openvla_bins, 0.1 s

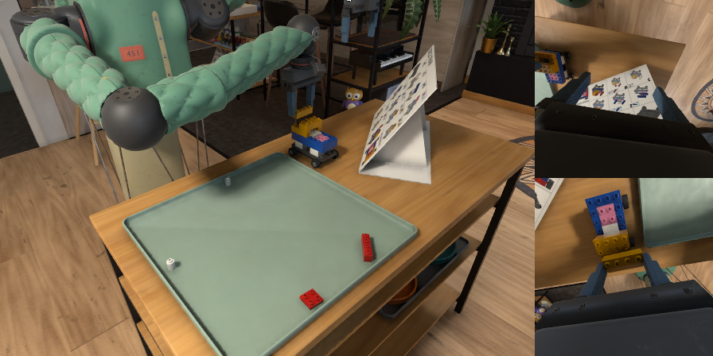R 97 -203 1035, 3 83 55, -75 38 -54, 63. L 291 -457 1140, 3 83 55, 82 -34 47, 110. Base. Camera 558, -3 -83 -55

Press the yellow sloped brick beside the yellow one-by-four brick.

129 129 132 128 128 128 122 128 128 128 128 128 128 255 128 128 128
